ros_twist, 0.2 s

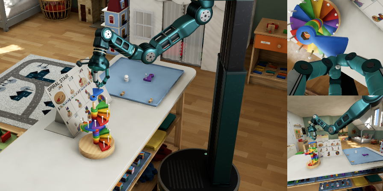R 586 271 344, 3 -2 -100, -32 -95 1, 0, tips 0 -4 152, 9 5 152, -6 3 152. Base. Camera 441 1986 1327, -3 -85 -52, -100 4 1

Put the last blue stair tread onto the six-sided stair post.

twist: {linear: {x: -0.002, y: 0.017, z: -0.026}, angular: {x: 0.00, y: 0.00, z: 0.00}}
gripper: {position: 0.000}
thumb: {thumb_x: 0.000, thumb_y: 0.000, thumb_z: 0.000}
index: {index_x: 0.000, index_y: 0.000, index_z: 0.000}
middle: {middle_x: 0.000, middle_y: 0.000, middle_z: 0.000}
cmd_vel: {linear: {x: 0.000, y: 0.000}, angular: {z: 0.00}}
